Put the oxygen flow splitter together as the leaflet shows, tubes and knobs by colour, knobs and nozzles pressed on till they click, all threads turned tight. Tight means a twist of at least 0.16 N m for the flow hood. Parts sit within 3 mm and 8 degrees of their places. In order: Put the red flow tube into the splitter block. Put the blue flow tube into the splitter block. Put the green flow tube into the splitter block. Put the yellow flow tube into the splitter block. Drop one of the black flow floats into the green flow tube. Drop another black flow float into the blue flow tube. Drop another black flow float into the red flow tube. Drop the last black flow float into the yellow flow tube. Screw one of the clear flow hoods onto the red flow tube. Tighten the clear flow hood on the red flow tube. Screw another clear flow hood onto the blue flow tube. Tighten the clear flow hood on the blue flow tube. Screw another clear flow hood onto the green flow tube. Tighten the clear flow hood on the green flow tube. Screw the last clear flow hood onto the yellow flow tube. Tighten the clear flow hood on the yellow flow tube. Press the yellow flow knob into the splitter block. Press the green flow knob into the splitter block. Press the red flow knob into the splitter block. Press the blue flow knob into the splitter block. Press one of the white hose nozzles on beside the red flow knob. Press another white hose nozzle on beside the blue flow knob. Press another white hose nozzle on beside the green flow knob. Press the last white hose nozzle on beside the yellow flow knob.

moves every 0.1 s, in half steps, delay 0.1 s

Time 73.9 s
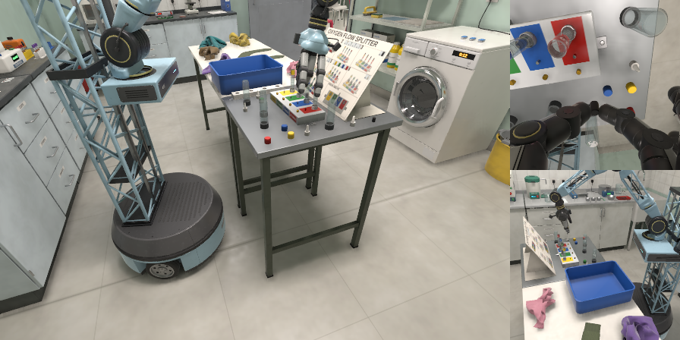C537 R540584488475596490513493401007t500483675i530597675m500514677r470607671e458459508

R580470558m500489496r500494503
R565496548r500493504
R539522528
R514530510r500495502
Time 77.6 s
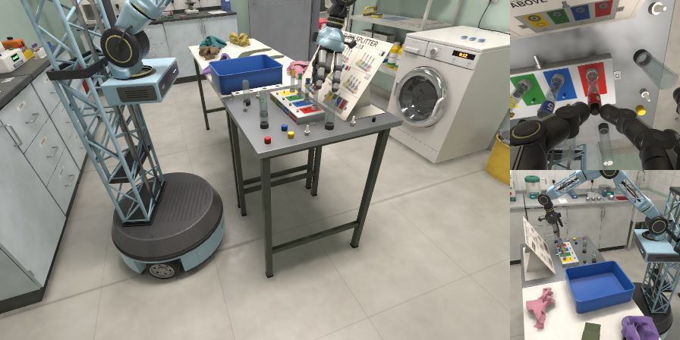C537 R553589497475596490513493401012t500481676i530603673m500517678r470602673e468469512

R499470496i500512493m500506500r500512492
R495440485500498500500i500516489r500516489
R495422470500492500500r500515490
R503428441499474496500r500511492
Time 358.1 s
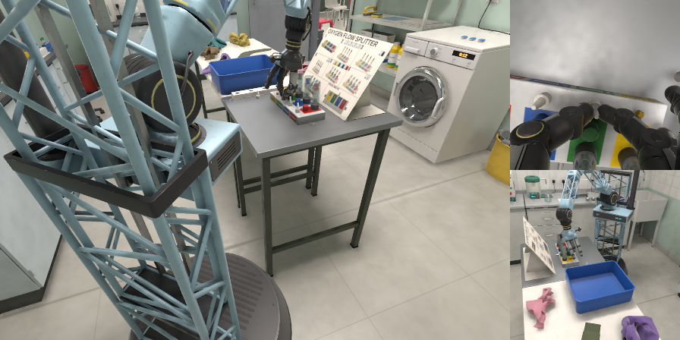C537 R524610524482598498455493589002t500487675i530594676m500512677r470595676e511466442

R500502500
hold
hold
hold
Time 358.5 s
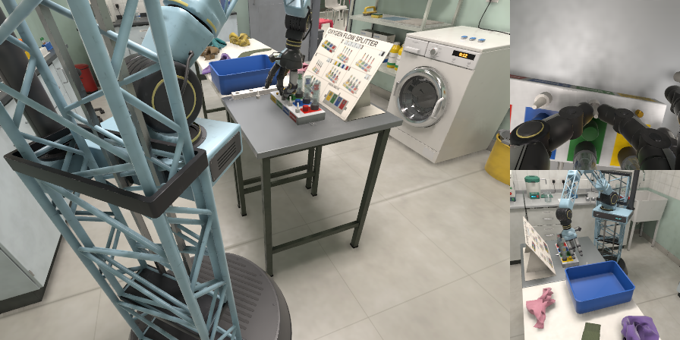C537 R524610524482598498455493589002t500486675i530594676m500512677r470595676e511465442

hold
R500504500
R500502500
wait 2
Rt500508497m500488495
R500504500t500500499m500499500
Rt500499500m500501500
hold
Rt500499500
R500500500t500499500i500502499m500501500r500502499
R498488500t500494500i500504498m500505500r500504498
R498468500t500492500i500515492m500508500r500516491
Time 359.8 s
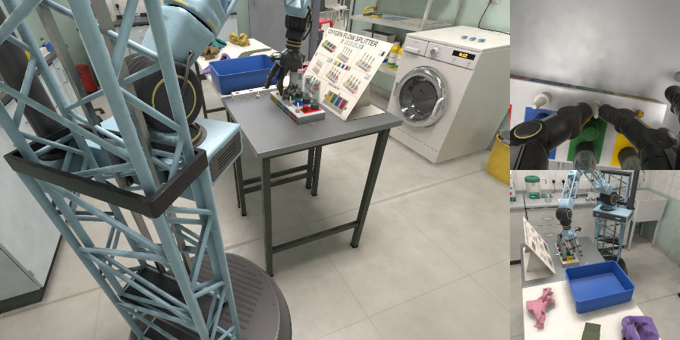C537 R524610524482598498455494589007t500484675i530595676m500515678r470595675e510465442

R494436503500494500500i500520488m500506500r500520489
R490414512500482500500i500519488r500517490
R476414528500458500500t500499500i500516489r500512492
R460432543498432500500r500510492
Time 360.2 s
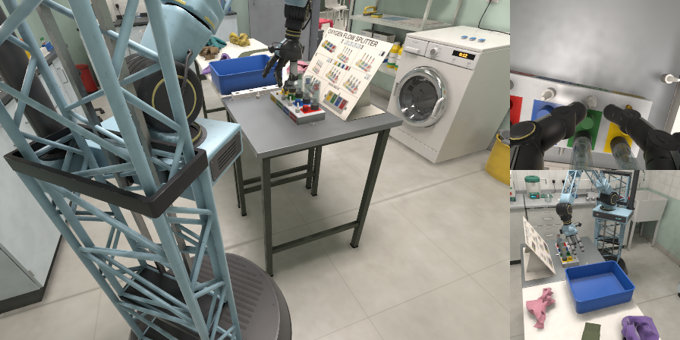C537 R522596525482598497448493585021t500477675i530616664m500521678r470615665e507460438

R448464557498414500500i500506495
R441490562498404500500r500505496
R439512562498402500500
R439522562500402500500i500503497r500501499
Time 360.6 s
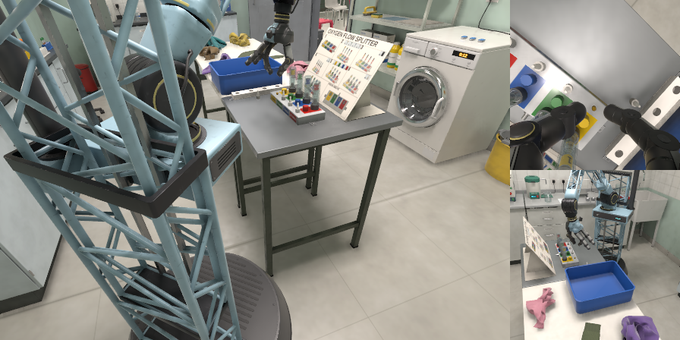C537 R512590536487598486408493540021t500477675i530622660m500521678r470624657e505466447

R441532562500404500500
R443542560500408500500i500504496
R446556555500414500500r500503497
R453564546502426500500i500504496
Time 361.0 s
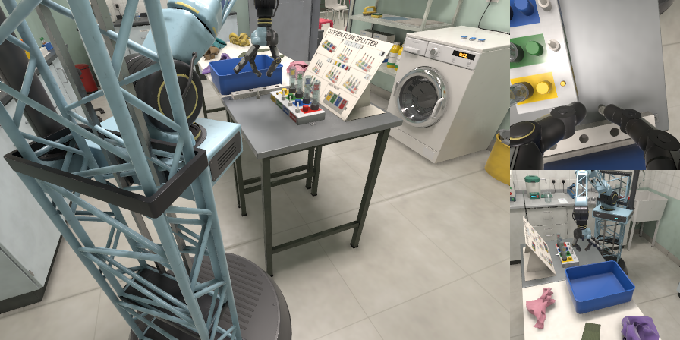C537 R501597548498598480404492474021t500477675i530622660m500521678r470622660e503477460

R470562527502452500500i500503497
R486552512502478500500
R499530504502494500500
R500514500
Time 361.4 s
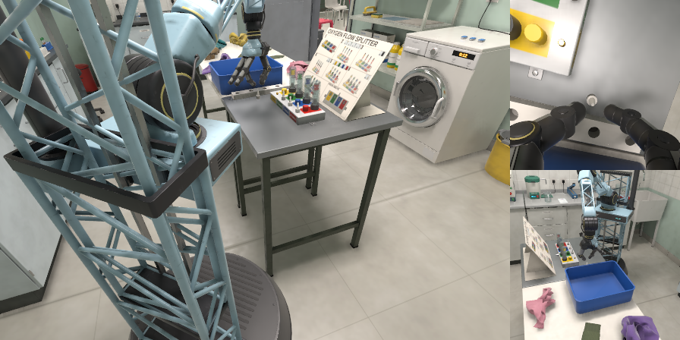C537 R495609553503598481416492446021t500477675i530621660m500521678r470622659e503484466

Ri500503497
hold
R500500500500500500500
Ri500503497
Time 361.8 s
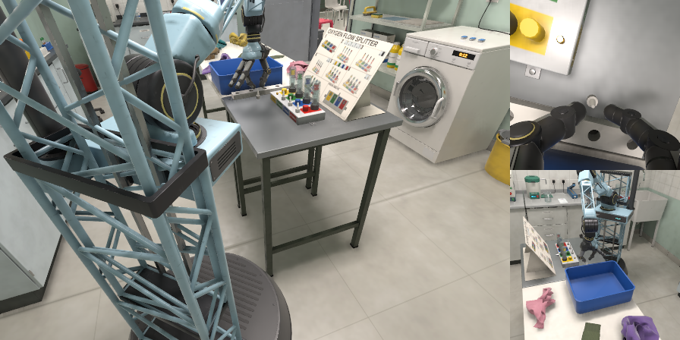C537 R495609553503598481416493446021t500477675i530619662m500521678r470622659e503484466

hold
R500506500i500503497
R500514500i500503497
R500526502i500506495
R500536500
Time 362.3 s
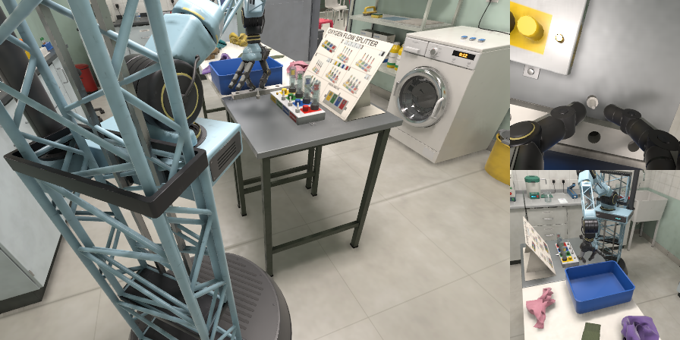C537 R495612554503598481416493447021t500477675i530618663m500521678r470622659e503486467

R500536500t500502500m500497500r500502498
R500526500t500504500i500503497m500496500
R502514500m500496500
R502508500t500503500m500496500r500503497
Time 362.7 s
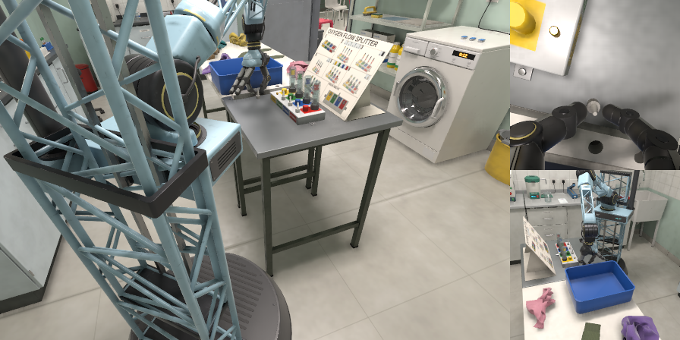C537 R495618554503598481416493447015t500480675i530622659m500518678r470621660e503489469

Rt500503500m500496500
Rt500503500m500496500
R500500498t500503500m500496500
Rt500503500m500496500
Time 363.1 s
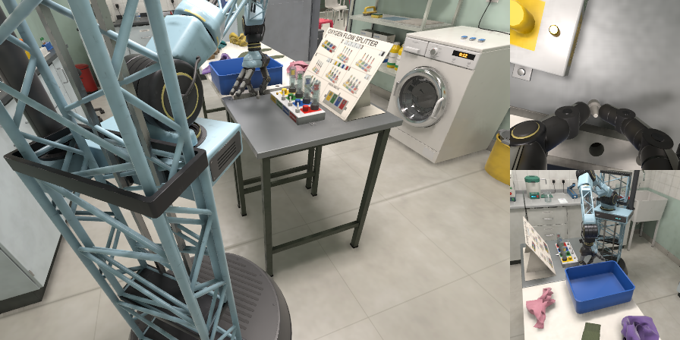C537 R495618554503598481416493447008t500483675i530621660m500514678r470621660e503489469

Rt500503501m500495500
R500498500t500501500m500496499
R500488500t500507497i500500499m500488494r500501499
R502472498500504498500t500512494i500496503m500480490r500497503
R511448494500520498500t500514493i500493505m500479489r500493505
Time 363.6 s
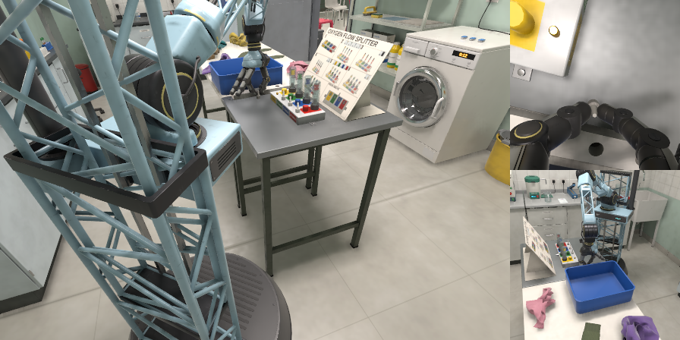C537 R495616553504598481415493447003t500484675i530617663m500511677r470619662e503487468

R522432488500542500500t500514494i500494504m500479490r500492506
R537432480500568502500i500497502r500492506
R546444474500586502500i500499500r500492505
R548458472500594500500r500493504e520464458
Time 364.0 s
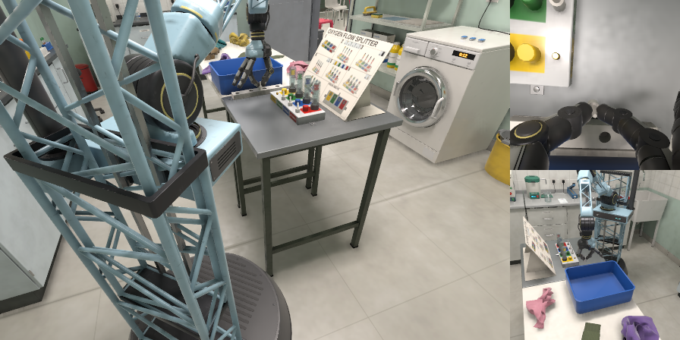C537 R501604551497598481402493479002t500485675i530606671m500511677r470611668e504479461

R550466470498596500500
R551474467498598502500i500504497r500494503
R552484469500598502500r500493504
R548504472500592500500
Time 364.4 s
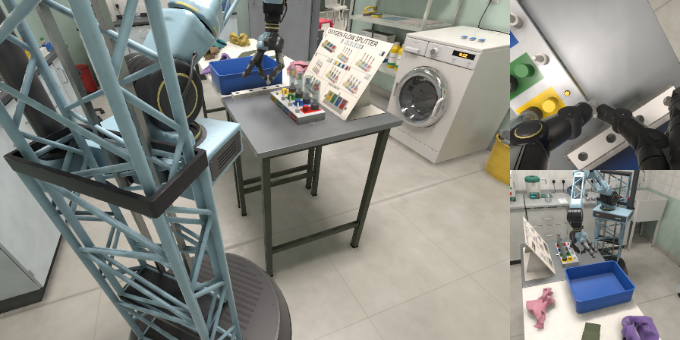C537 R512598544485598489416493554002t500485675i530602674m500511677r470602673e507472453

R540522473500580500500r500495503
R525536482500552500500
R513536490500524500500
R504526497
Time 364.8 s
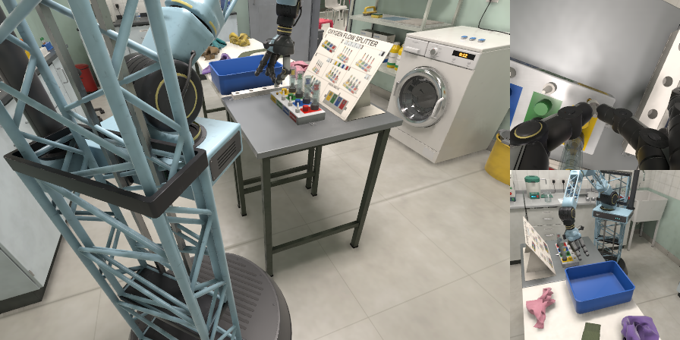C537 R517603540482598495444494582002t500485675i530602674m500511677r470597676e508470450

R500514500
hold
R500500500
hold
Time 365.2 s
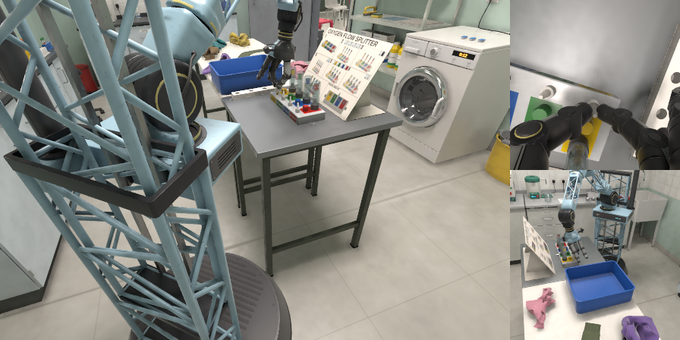C537 R517605540482598495444494582002t500485675i530602674m500511677r470597676e508471451

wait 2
R500502500
R500506502
R502510502
R502510500
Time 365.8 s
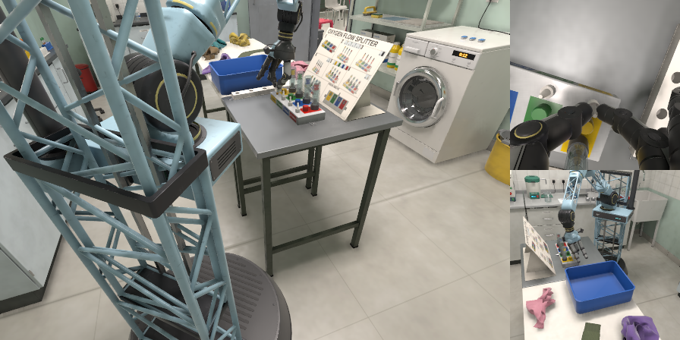C537 R518606541482598495444494582002t500485675i530602674m500511677r470597676e509472451

R500510500
R498510500
R500512500
R500514500
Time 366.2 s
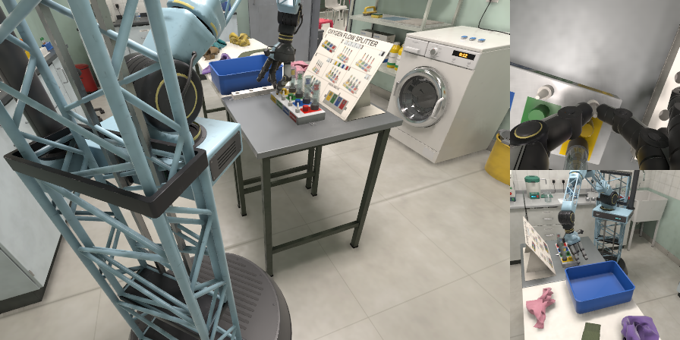C537 R518608541482598495444494582002t500485675i530602674m500511677r470597676e509473452

R500516500
R498520500
R500522498
R498524498
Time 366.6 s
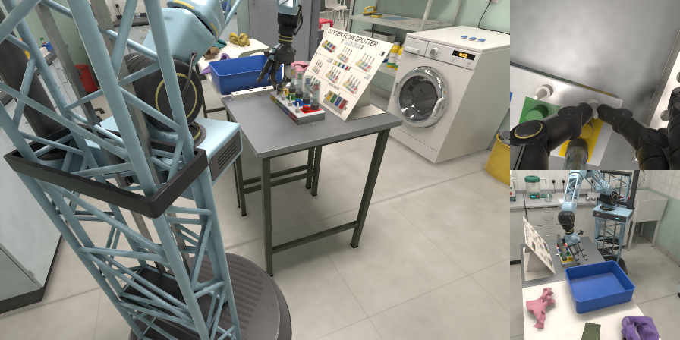C537 R518609541482598495444494582002t500486674i530602674m500511677r470597676e509474453

R498526498
R498524498
R498528500
R498532500
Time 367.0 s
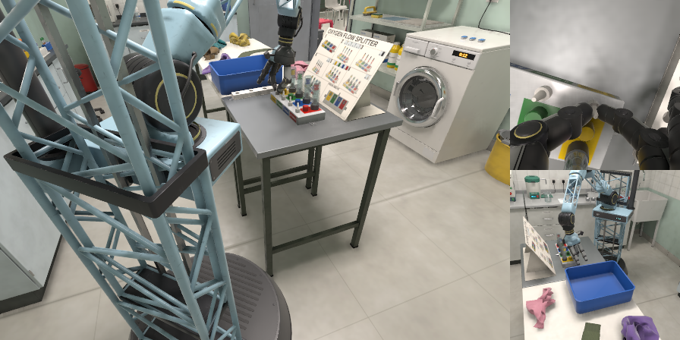C537 R518610541482598496444493582002t500486674i530602674m500511677r470597676e510474453

R500502502
hold
hold
hold
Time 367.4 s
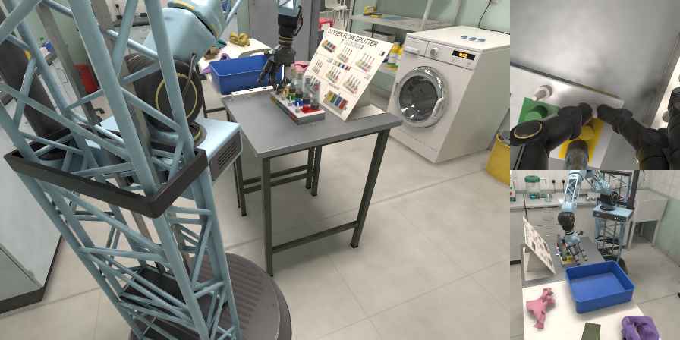C537 R518610541482598495443494582002t500485675i530602674m500511677r470597676e509474453

hold
hold
R498504498
R498502498
hold
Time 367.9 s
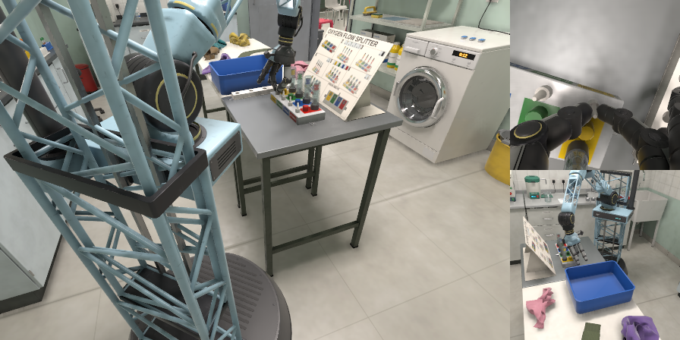C537 R518610541482598495444494582002t500485675i530602674m500511677r470597676e509474453

hold
Rt500507497i500503498m500489495
R498504500t500500499i500501500m500499500
Rt500499500m500501500
hold
Rt500499500m500501500
